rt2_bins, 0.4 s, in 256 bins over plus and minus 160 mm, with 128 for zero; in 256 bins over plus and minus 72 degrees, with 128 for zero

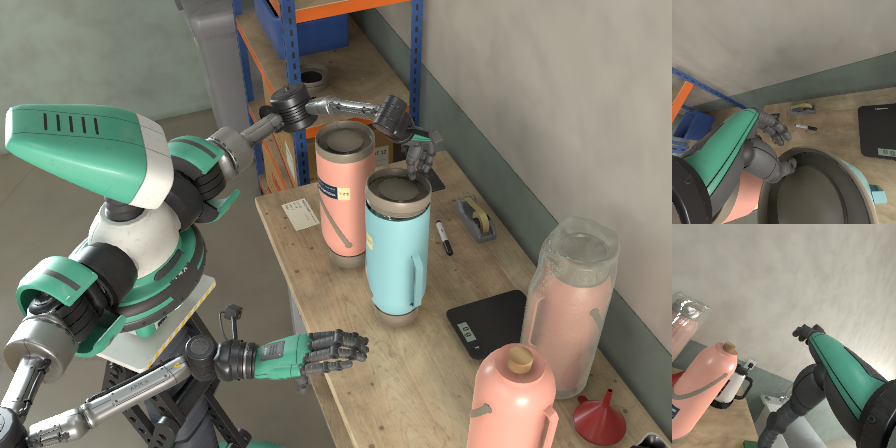R 520 -128 1378, 71 29 -64, 59 24 77, 96, tips 15 -36 106, 21 130 107, 4 130 108, -13 131 105, -30 123 86. L 420 488 1320, -1 -5 -100, -18 -98 5, 27, tips 14 -26 124, 24 -68 125, 6 -68 125, -10 -40 66, -21 -39 60. Camera 890 -788 2393, -35 65 -67, 90 44 -4

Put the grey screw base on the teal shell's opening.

0 128 128 128 128 128 128 0 128 128 128 128 128 128 128 128 128 128 128 128 128 128 128 123 104 142 130 128 137 94 129 139 128 128 117 128 128 116 128 128 128 128 128 128 128
